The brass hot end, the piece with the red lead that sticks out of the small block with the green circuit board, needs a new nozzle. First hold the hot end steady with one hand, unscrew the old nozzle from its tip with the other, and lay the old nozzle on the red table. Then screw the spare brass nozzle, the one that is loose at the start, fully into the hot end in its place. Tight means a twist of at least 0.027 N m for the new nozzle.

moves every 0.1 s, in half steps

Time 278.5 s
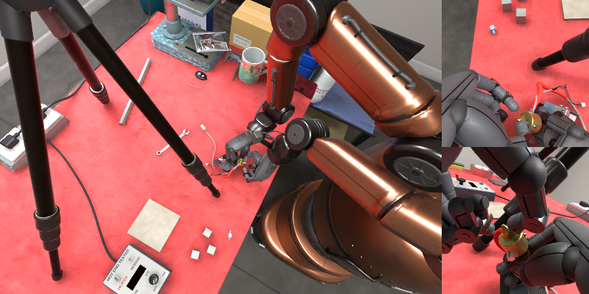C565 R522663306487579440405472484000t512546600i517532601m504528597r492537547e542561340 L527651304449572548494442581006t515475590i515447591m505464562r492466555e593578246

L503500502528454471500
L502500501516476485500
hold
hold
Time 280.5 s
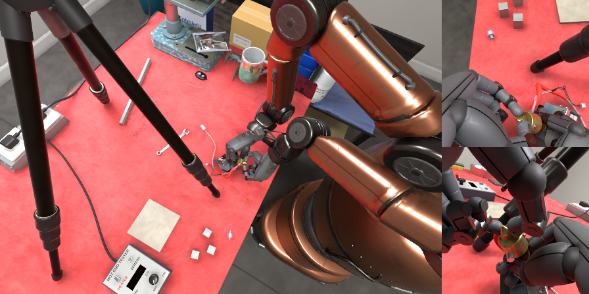C565 R522663306487579440405472484000t512546600i517532601m504528597r492537547e542561340 L527652304449572547512452587003t515475591i516456592m505464562r492466555e593578247

L497500498468554531500t500494498i500502498m500500499r500500499
L497500498468554531500t500490496i501506496m500500497r500500497
L497500498469552532500t501488494i502509494
L497500498468552534500t500488494m500500497e501490491
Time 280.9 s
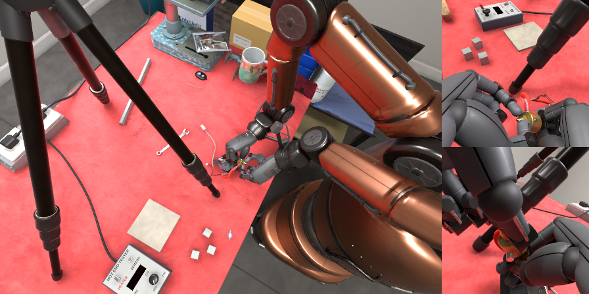C565 R522663306486579440405472484000t512546600i517532601m504528597r492537547e542561340 L526651304451572549550477583002t516475591i516455591m505464560r492466553e594572246

L497500498468552534500t500486494i502510494m500500497r500500498
L495498496468550534500r500500498
L496498499467550535500m500500497r500500498
L496498499467548535500t501486493r500500498
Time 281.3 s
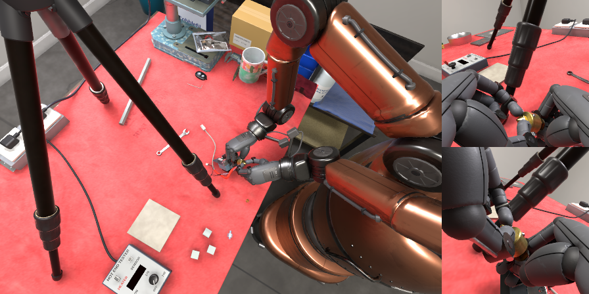C565 R522663306486579440405472484000t512546600i517532601m504528597r492537547e542561340 L526651304452572550582518554002t515474591i516456591m505464557r492466551e594571245

L496498499467548535500
L496498499464548536500m500500498r500500498
L496498499464546536500
L497498500464548536500
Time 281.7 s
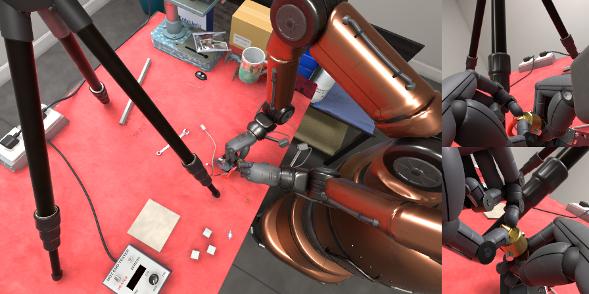C565 R521663306487579440405472484000t512546600i517532601m504528597r492537547e542561340 L526650304451573547586550513002t515474591i516455591m505464555r492466549e594571244

L497498500464548536500m500499498r499499499
L497498500464548536500
L496498502465548534500
L496496502465548534500
